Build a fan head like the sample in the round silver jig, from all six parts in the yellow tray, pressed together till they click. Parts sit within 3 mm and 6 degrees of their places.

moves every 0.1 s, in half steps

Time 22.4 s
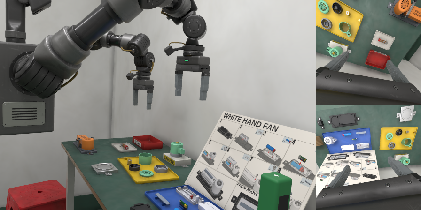C508 R528525485500600500443500582110e492452434 L485551590500600500443500582110e424472599

hold
B500500496
B500500485
B500500470
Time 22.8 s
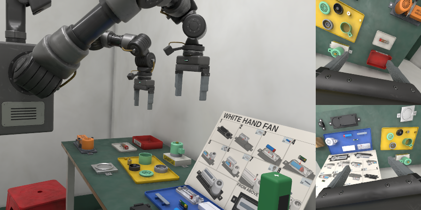C508 R528525481500600500445500584110e491452432 L487551587500600500445500584110e425472598

R499500496 L501500496 B500500455
B500500442
R500500494 L502498494 B500500433
R499500496 L501498496 B500500426
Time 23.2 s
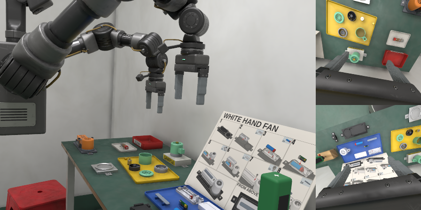C508 R523526454500600500460500592110e480452414 L501551566500600500460500592110e440472588

B500500422
B500500422
B500500425
L498500500 B500500432
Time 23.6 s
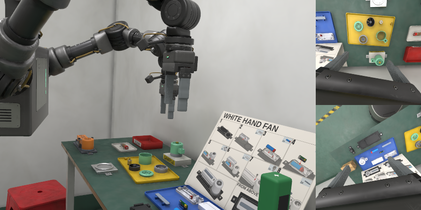C508 R512526426500600500478500598110e460452392 L512551539500600500478500598110e458472570

B500500441
B500500452
B500500466
R501498504 L501500504 B500500482
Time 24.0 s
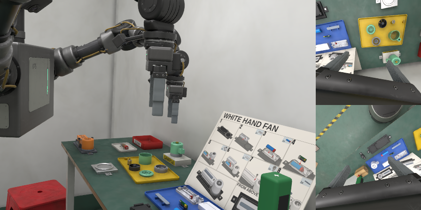C508 R500526405500600500493500600110e444452380 L517551517500600500493500600110e468472557

L501500506
R503498508
hold
R500500502 L498500500
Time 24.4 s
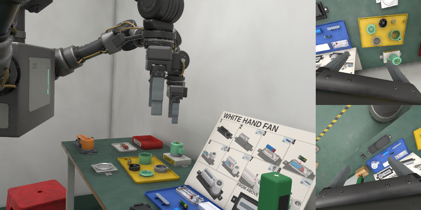C508 R501525406500600500493500600110e443452380 L517551518500600500493500600110e469472556

hold
hold
hold
hold
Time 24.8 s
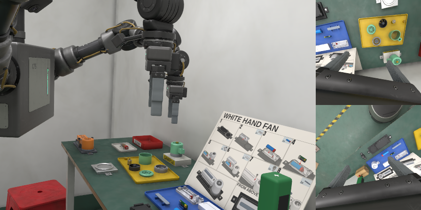C508 R501525405500600500493500600110e444452380 L517551518500600500493500600110e469472557

L494524511500516500460
L487550519500536500460
L481580530500556500460
L478596536500568500468
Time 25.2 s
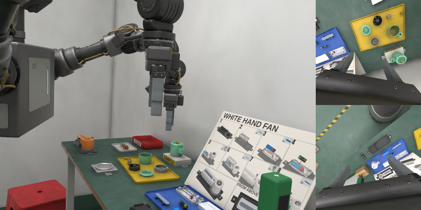C508 R501525405500600500493500600110e444452380 L515561522500600500518500598076e470475562

L476608539500574500500
L478610536500576500500e513542538
L481606530500574500500e512542524
L484600523500568500500e513544514
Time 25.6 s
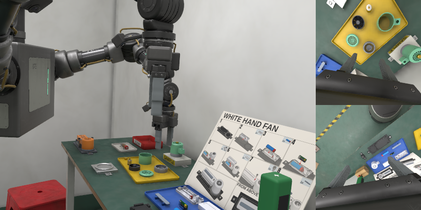C508 R501525406500600500493500600110e444452380 L511582528500600500563500578065e473484570

L490582514500550500500e511540506
L495560507500530500500
L498532502500514500500
hold
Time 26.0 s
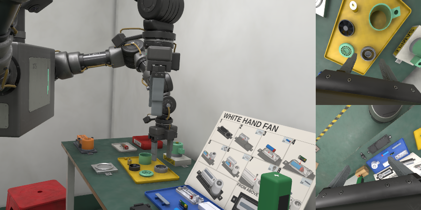C508 R501525406500600500493500600110e444452380 L510592530500600500577500564065e475490570

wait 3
L500500500
hold
hold
L500514498500504500500e503518506
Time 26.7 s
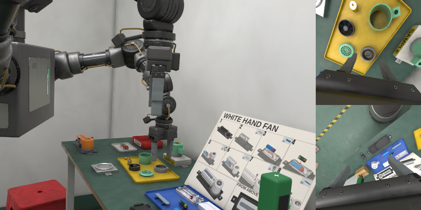C508 R501525405500600500493500600110e444452380 L510592529500600500577500564065e475490570

L502530498500508500500e507536505
L502542500500508500500
L502540502500506500500
L500532500
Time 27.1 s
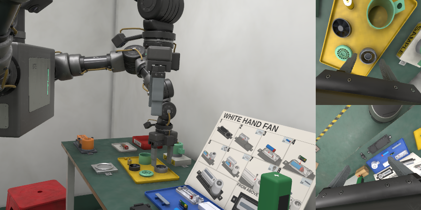C508 R501525406500600500493500600110e444452380 L510598529500600500579500561065e476497570

L500522498
L500512500
hold
hold
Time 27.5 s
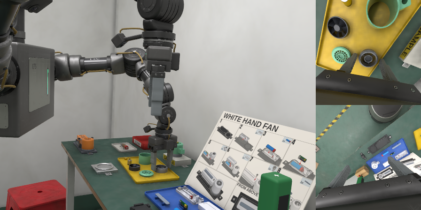C508 R501525405500600500493500600110e444452380 L510602529500600500580500560065e477499570

hold
L500498500500500500478
hold
hold
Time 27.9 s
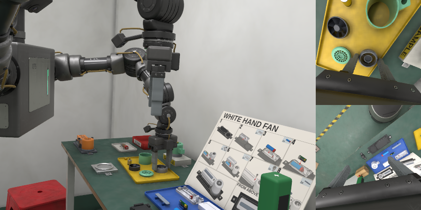C508 R501525405500600500493500600110e444452380 L510602529500600500580500560053e477499570

L498500500
hold
hold
L500500500
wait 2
L500488500
L500474500
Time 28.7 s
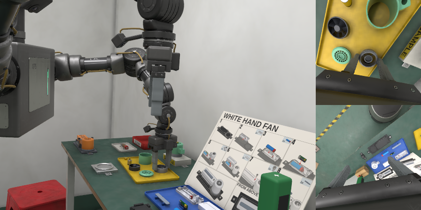C508 R501525406500600500493500600110e444452380 L510601529500600500580500560053e477499570

L500452500
L498438500
L486428498500506500500
L467430498500512500500e483440519
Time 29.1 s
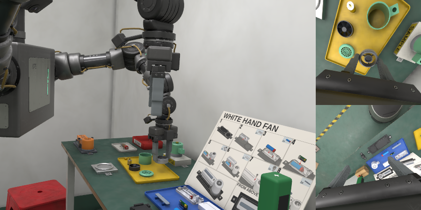C508 R501525406500600500493500600110e444452380 L509591529500600500581500559053e475492572

L434446495500518500500e482444525
L406464494500520502500e483456529
L387486492500522502500e487472529
L383494490500522502500e490480522
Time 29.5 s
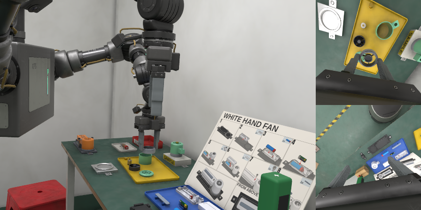C508 R501525405500600500493500600110e444452380 L497583528500600500586500550053e472483577

L381500491500522502500e492482514
L379502491500522502500e496490503
L379510493500522502500e501496492
L383520492498522502500e504506479
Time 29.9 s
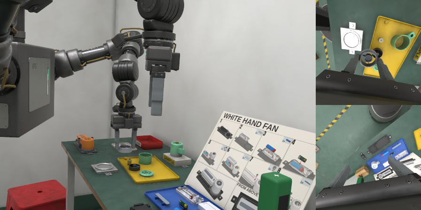C508 R501525406500600500493500600110e444452380 L471583526500600500594499535053e471480578

L401540493498520502500e513524467
L424556493500518502500e522546466
L455558496500514500500e521554470
L477548498500508500500
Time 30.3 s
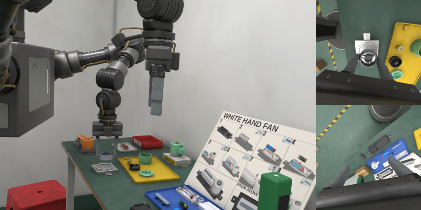C508 R500525405500600500493500600110e444452380 L456591525500600500597500525053e474487571

L494528501
L498512500
hold
hold
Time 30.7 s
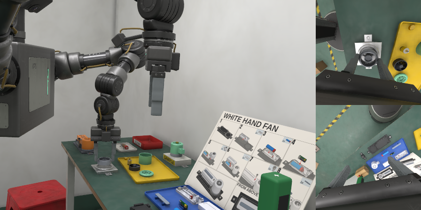C508 R501525406500600500493500600110e444452380 L455596525500600500597500523053e475491571

hold
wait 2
L498504502
L498510502
L498516502
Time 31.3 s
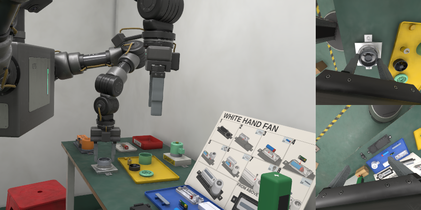C508 R500525406500600500493500600110e444452380 L455597525500600500597500523053e475492571

L500516500
L500516500
L500512500
hold
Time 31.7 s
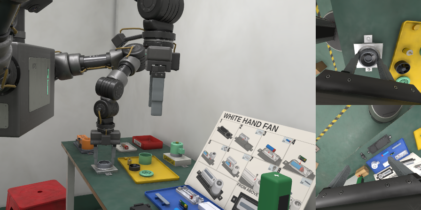C508 R501525406500600500493500600110e444452380 L455600525500600500597500523053e476494570

hold
hold
L500502500500500500512
hold
hold
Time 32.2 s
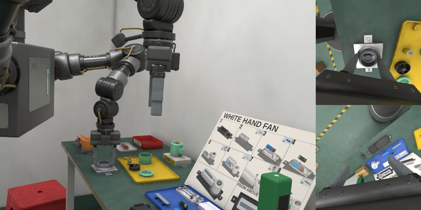C508 R501525406500600500493500600110e444452380 L455600525500600500597500523063e476495570

hold
hold
hold
L500488502
L500474502500504500500
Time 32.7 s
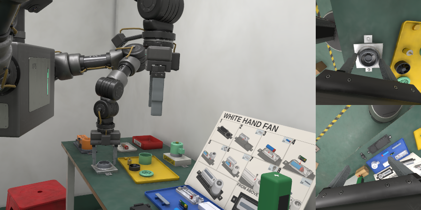C508 R501525406500600500493500600110e444452380 L455599525500600500597500523065e476494570

L503454504500516500500
L507442507500532500500
L521440515500540500500
L535450524500544500463
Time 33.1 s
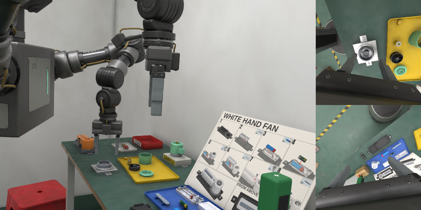C508 R500525405500600500493500600110e444452380 L457588527500600500600500502065e473485574

L546468532500544500500e481468552
L554484539500544500500e483482554
L556494543500544500500
L556500541500544500500
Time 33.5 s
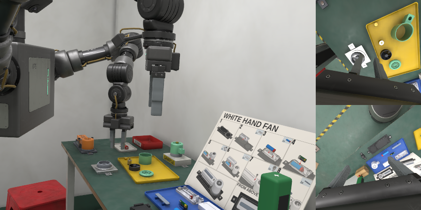C508 R501525406500600500493500600110e444452380 L467585535500600500596500473028e470481584

L556508541500544500500
L554514539500542500500
L542524531500534500500
L530530521500524498500
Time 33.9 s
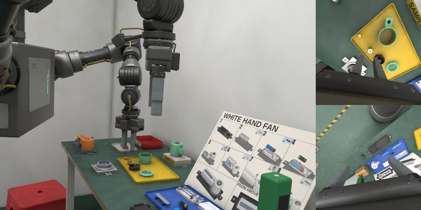C508 R501525406500600500493500600110e444452380 L476588541499600500587501450028e468484591

L514524510
hold
L500500502502500500500
hold
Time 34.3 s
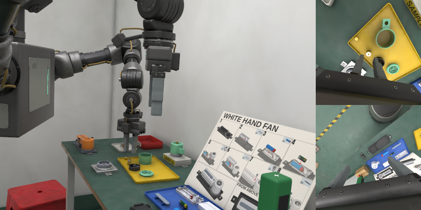C508 R501525406500600500493500600110e444452380 L478591542500600500585500447028e469487592

hold
hold
L500514500500504500500
L500530500500508500500
L500542500500510500500e511528492
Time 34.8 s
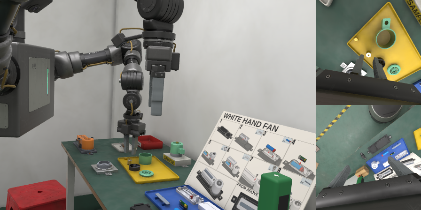C508 R501525406500600500493500600110e444452380 L478592542500600501584500446028e470488592

L500542500e510526496
L500534500e507522495
L500524500
L500510500
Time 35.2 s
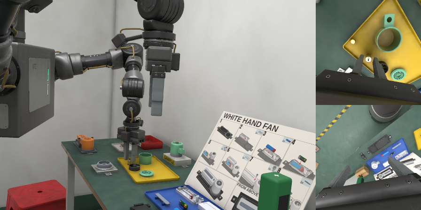C508 R501526406500600500493500600110e444452380 L478600542500600500582500443028e471493590

hold
hold
L498500500500502500480
hold
hold
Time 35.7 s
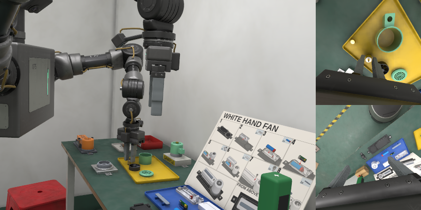C508 R501525406500600500493500600110e444452380 L478600542500600500582500442017e471493590

L500500500
hold
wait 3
L500488500
L500474500
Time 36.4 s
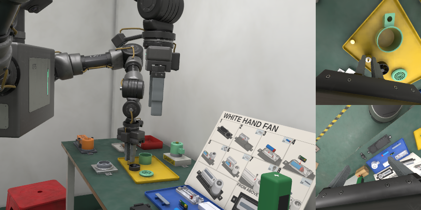C508 R501525406500600500493500600110e444452380 L478600542500600501582500442016e471493590

L500452500
L498438498
L491432494
L479434485500502500500
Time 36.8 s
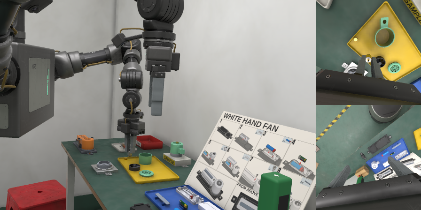C508 R501525406500600500493500600110e444452380 L477589542500600500582500442016e469485592

L458448469e492454479
L435464453500504500500e501464457
L419486441500504502500e511480437
L418504437500506502500e518496428
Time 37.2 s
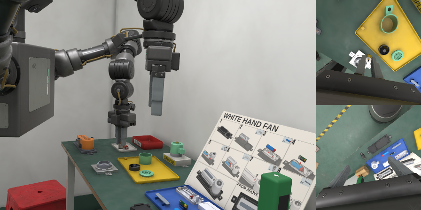C508 R501525406500600500493500600110e444452380 L467582534501600501580500440016e468478585

L427526446e524518427
L444542459498504500500e523532435
L468546477
L484538491
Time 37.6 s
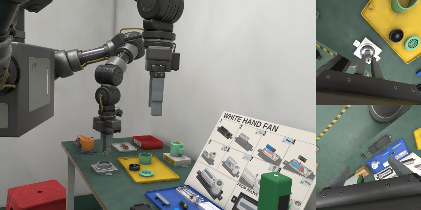C508 R501525405500600500493500600110e444452380 L455588526500600500579500438016e472483572

L495522497
L498510500
hold
hold
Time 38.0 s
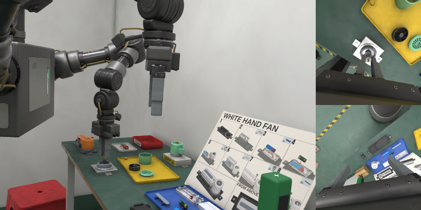C508 R501525405500600500493500600110e444452380 L455591525500600500579500438016e474486571

hold
L500506500
L500510502
L500516500
L500516500
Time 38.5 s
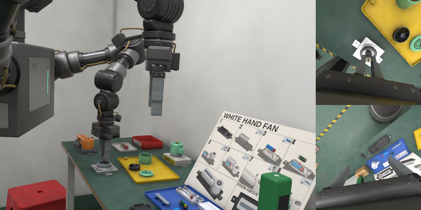C508 R501525406500600500493500600110e444452380 L455593525500600500579500438016e474487571

L500516500
L500514500
L500514500
L500512500
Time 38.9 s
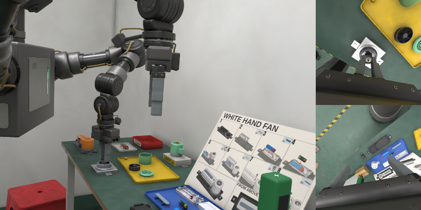C508 R501525406500600500493500600110e444452380 L455596525500600500579500438016e475490571

L500508500
L500504500
L500502500
hold
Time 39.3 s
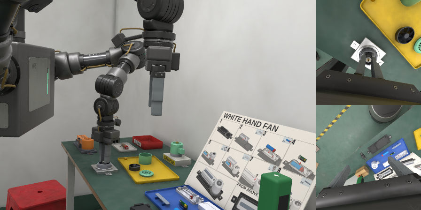C508 R501525406500600500493500600110e444452380 L455597525500600500579500438016e475491570

hold
L500500500500500500512
hold
hold
hold
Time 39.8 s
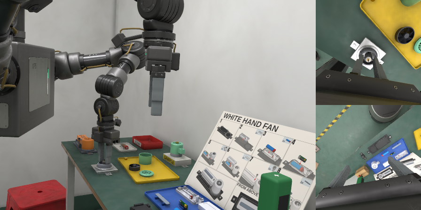C508 R501525406500600500493500600110e444452380 L455597525500600500579500438028e475492570

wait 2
L500482500
L500464502500500500527
L511448502
L523446502
